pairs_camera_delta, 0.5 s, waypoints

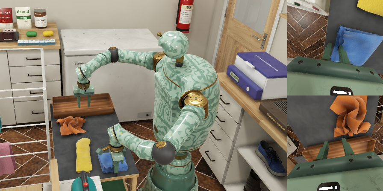R -340 55 1883, -8 86 50, -95 8 -29, 43. L -136 351 1593, -8 86 50, -28 -50 82, 24. Base. Camera 1132, 8 -86 -50

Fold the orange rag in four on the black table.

R: position x=+0 y=+0 z=+0 | L: position x=+4 y=+8 z=-14 rotation rx=-1.9 ry=+0.2 rz=-0.7 | base forward=+0 left=+0 turn_left=+0.0
